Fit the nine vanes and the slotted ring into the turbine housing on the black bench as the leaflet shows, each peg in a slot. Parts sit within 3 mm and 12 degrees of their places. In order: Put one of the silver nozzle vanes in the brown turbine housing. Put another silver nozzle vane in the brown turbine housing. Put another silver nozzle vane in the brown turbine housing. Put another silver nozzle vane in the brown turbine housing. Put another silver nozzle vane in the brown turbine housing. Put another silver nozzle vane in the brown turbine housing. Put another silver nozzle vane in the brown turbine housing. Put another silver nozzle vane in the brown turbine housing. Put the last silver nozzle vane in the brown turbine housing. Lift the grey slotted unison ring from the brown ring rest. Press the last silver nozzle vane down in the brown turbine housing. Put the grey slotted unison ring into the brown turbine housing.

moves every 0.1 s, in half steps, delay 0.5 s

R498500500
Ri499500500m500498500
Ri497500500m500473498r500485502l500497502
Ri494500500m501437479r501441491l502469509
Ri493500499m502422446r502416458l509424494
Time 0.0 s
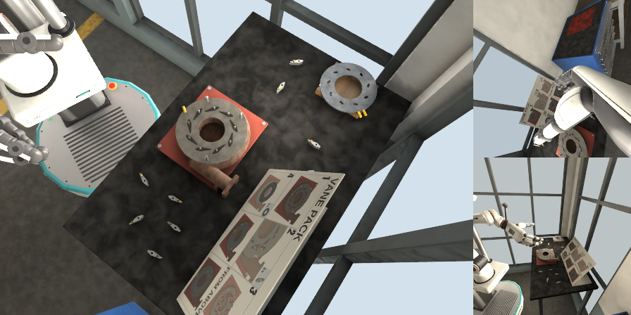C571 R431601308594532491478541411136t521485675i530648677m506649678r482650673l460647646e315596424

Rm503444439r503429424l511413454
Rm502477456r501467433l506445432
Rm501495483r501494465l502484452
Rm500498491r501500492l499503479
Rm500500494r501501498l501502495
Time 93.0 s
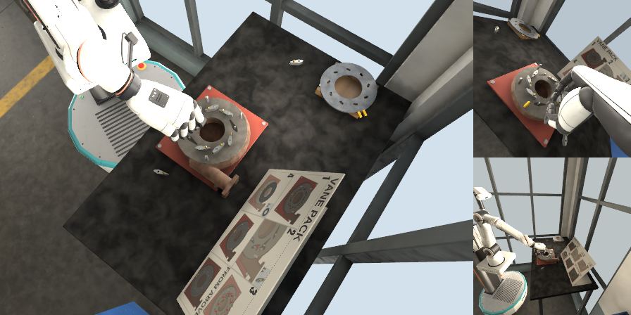C571 R468697343508600497596491474000t525551654i526579657m509564589r485561579l469559572e375590423

R498498500502500500500
hold
hold
hold
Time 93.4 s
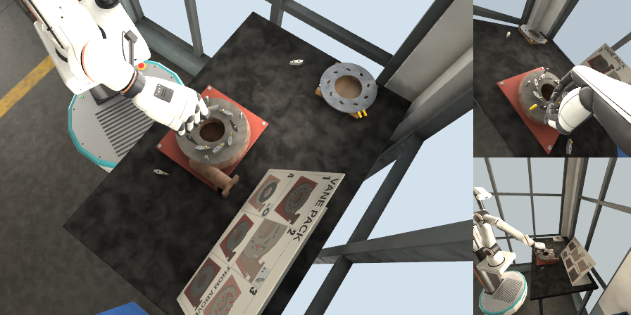C571 R469698345509600498597491478000t525551654i526579657m509564589r485561579l469559572e375590422

hold
R499506504498496500500
R499512506496490499500
R499518504496490499500
R498520502498494500500
R498518502
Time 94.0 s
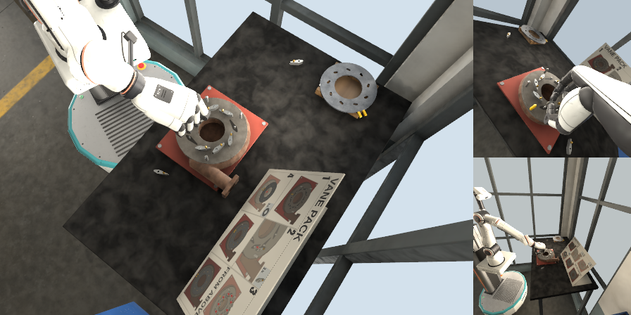C571 R469698345508600499597492478000t525551654i526579657m509564589r485561579l469559572e376590422

R498514502
R498512502
R498512502
R498510500
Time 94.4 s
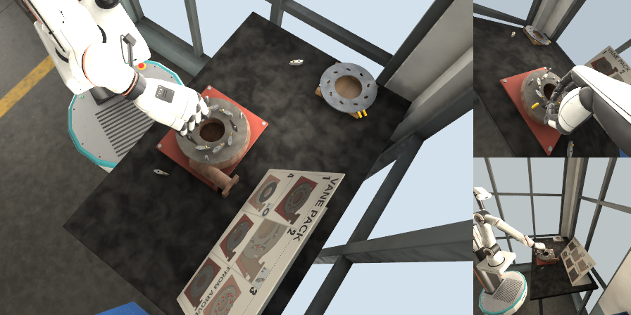C571 R469701346509600497598491484000t525551654i526579657m509564589r485561579l469559572e377590420

R498512502
R498506502
R498502502
hold
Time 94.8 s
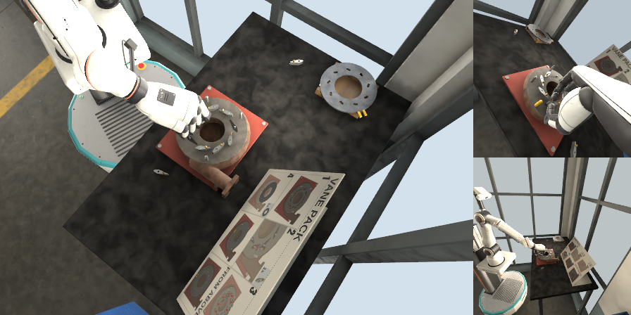C571 R469705346509600497598491484000t525551654i526579657m509564589r485561579l469559572e378590419

hold
Rt501502499i501497498
Rt500499500i500499500
Ri500501500
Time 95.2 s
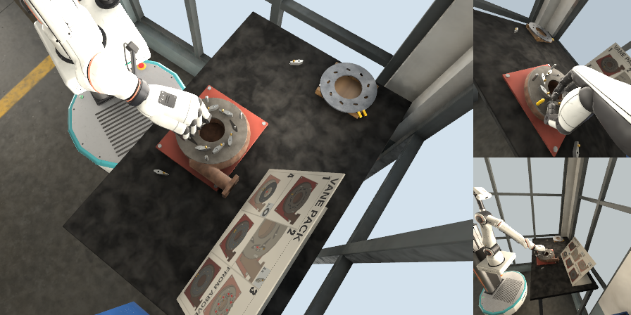C571 R469707346509600497598491484000t524551654i526579657m509564589r485561579l469559572e378591418

Rt500498500i500502500
Rt500498500i500503500
Rt500497500i499503500
Rt500495500i499507500m500498506r500497504l501498505
Rt500494501i499507500m500499508r501496505l500498504
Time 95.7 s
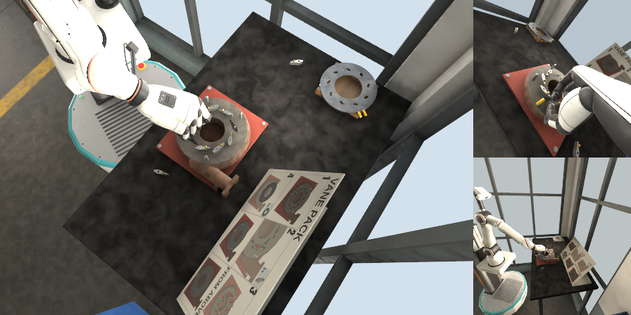C571 R469707346509600497598491484001t524550654i526580657m509564589r485561579l469559572e378591418

Rt500495501i499505500m500500508r500497509l501497508
Rt500496502i500501500m500500509r500499505l501499505
Ri500498500m500499507
Rm500498505r500500503l500500502
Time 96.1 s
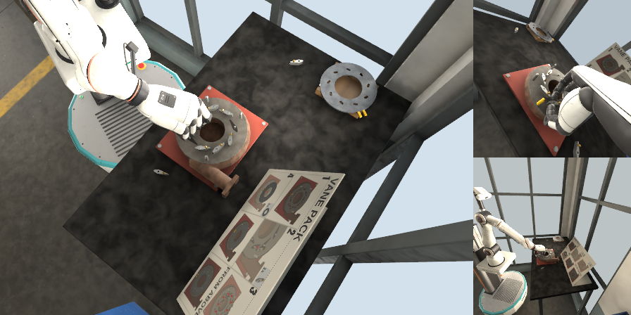C571 R469707346509600497598491484005t524547653i525584656m509563590r485560580l469559573e378591418

Rm500500503l500500502
R498502500r500500503l500500502
Rr500500503l501500503
R498496500t500496502i500501500r500500503
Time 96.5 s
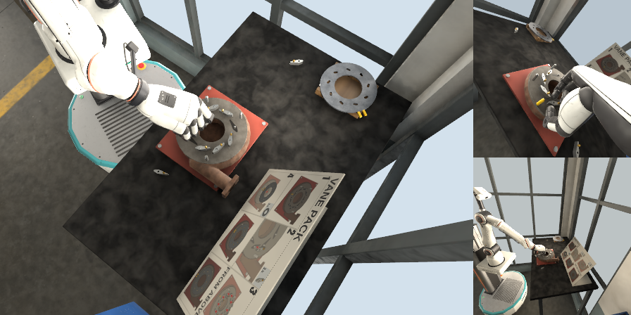C571 R469707346509600497598491484010t524544654i525589657m509562602r486557588l470556580e378591418

R498486500
R497470495500496500500
R492458488500490500500t500502499
R482462476500482500500t500504499
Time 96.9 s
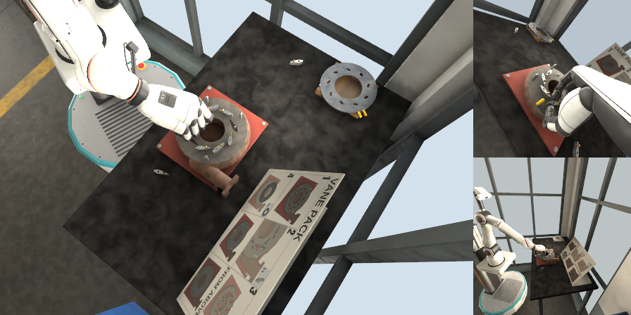C571 R469707346509600497598491484010t524544654i525587657m509562605r486557592l469556583e378591418

R473478462502474502500t500504499
R469492453502468502500
R467500451502466502500
R467502453504464503500t500501500
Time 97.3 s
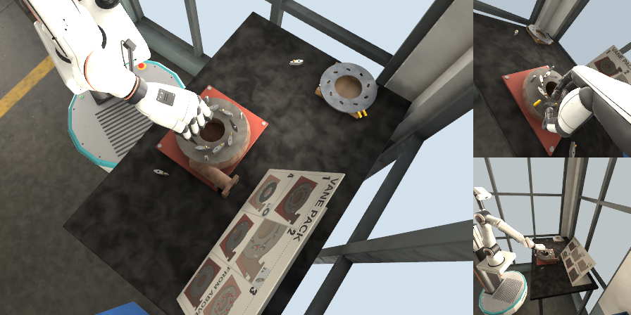C571 R469701345509600497599491488014t524540656i525588657m509562605r486557594l470556584e377590419

R467504453504464503500
R467506451502466502500
R467508451502466502500
R467512451502466502500
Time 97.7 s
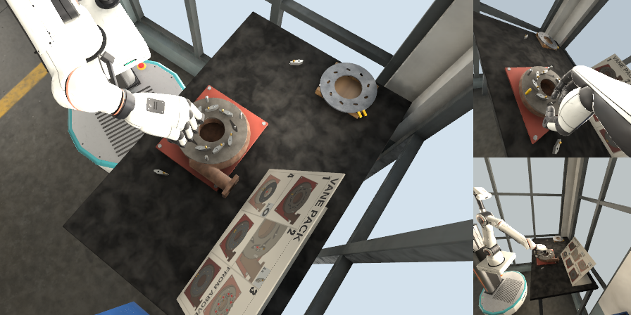C571 R462698334508600499599492514010t524544655i525588657m509562605r486557594l470556584e381592410

R467516453502466500500
R468522455502466500500
R470528457502468502500
R474536464502474502500
